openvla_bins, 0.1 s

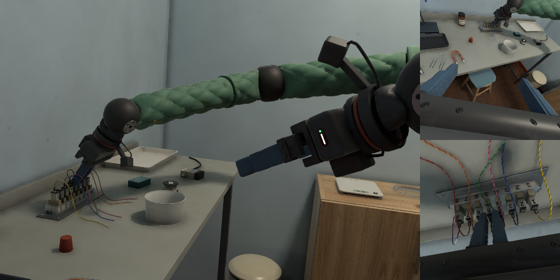R -337 100 985, -59 76 27, -23 17 -96, 9. L 87 22 495, -61 31 73, 72 -15 67, 110. Camera 366, 7 -98 -18

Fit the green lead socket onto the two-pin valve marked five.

134 121 125 128 128 128 45 128 128 128 128 128 128 255
